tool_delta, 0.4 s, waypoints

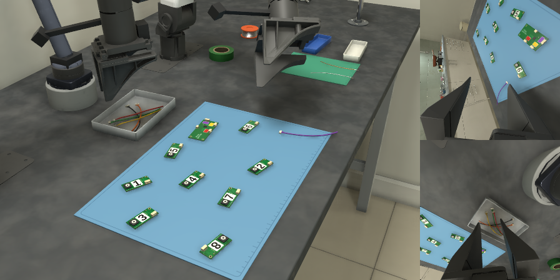R -194 392 789, 5 100 2, -37 0 93, 41. L 93 359 796, -1 56 -83, -7 83 56, 75. Camera 468, 0 54 84, 100 1 0

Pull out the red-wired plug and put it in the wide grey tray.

R517440449499497500534 L500500500
